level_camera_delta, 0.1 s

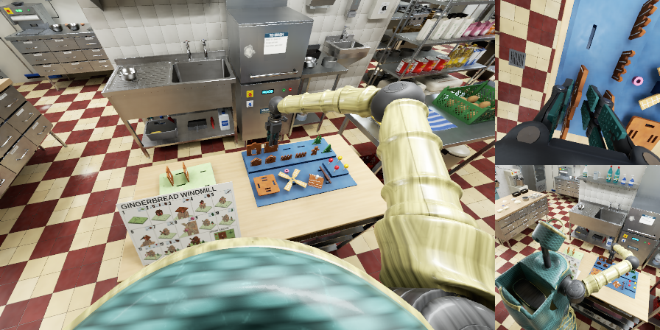R 146 711 783, 0 100 0, 24 0 -97, 26. Base. Head -5 50. Camera 1674, 0 77 64, 100 0 0

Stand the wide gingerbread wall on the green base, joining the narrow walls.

R501508501500500500500 B500500500
